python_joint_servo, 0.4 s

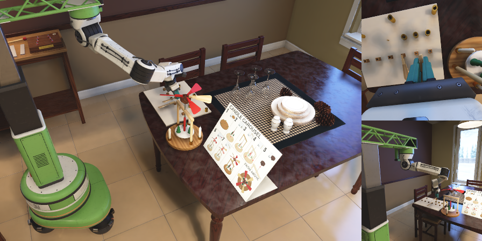R joints 73 80 -117 105 -124 53 47, 755 -138 142, 33 -1 -94, -3 -100 0, 11. Torso joints 550. Base. Camera 30 -1498 1264, 37 67 -65, 88 -48 0
arm.servo_j([1.273, 1.390, -2.044, 1.829, -2.157, 0.930, 0.829])
arm.gripper.move(0.011)
torso.move(0.550)
base.move(0.000, 0.000, 0.000)

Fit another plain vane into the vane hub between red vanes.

arm.servo_j([1.419, 1.629, -1.983, 1.890, -1.754, 0.870, 0.333])
arm.gripper.move(0.000)
